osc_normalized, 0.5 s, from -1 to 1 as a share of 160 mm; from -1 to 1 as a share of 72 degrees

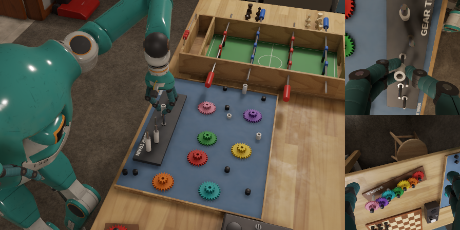R 333 -250 251, 16 23 -96, -17 96 20, 126, tips 0 -75 146, 12 74 147, -12 74 147. L 348 297 103, 5 2 -100, -96 -29 -6, 5, tips 0 11 146, 12 -10 147, -12 -12 147. Base. Camera 855 -462 952, -38 61 -70, 85 53 0

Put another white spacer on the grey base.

[0.000, 0.000, 0.000, 0.000, 0.000, 0.000, -1.00, 0.000, 0.000, 0.000, 0.000, 0.000, 0.000, 0.000, 0.000, 0.000, 0.000, -0.001, -0.324, 0.000, 0.000, 0.000, 1.00, 0.000, 0.000, 0.000, 0.000, 0.000, 0.000, 0.000, 0.000, 0.000, 0.000, 0.000, 0.000]
